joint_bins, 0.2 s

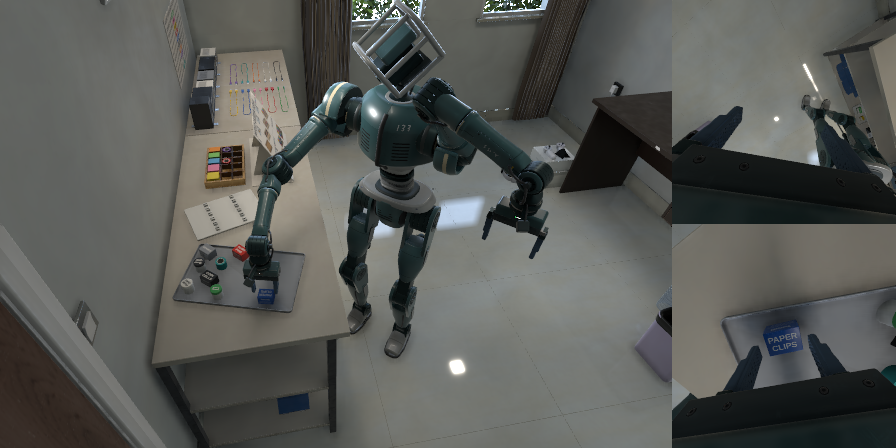R joints 63 16 -75 47 -115 78 1, 584 -164 863, 0 -1 -100, 50 -87 1, 65. L joints 140 -10 110 108 44 71 99, 313 475 1216, 0 0 -100, 0 -100 0, 110. Torso joints 500. Base. Camera 1185 533 1984, -61 -41 -68, -56 83 0

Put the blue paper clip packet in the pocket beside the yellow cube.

125 124 127 119 127 122 125 151 128 128 128 128 128 128 128 255 128 128 128 128
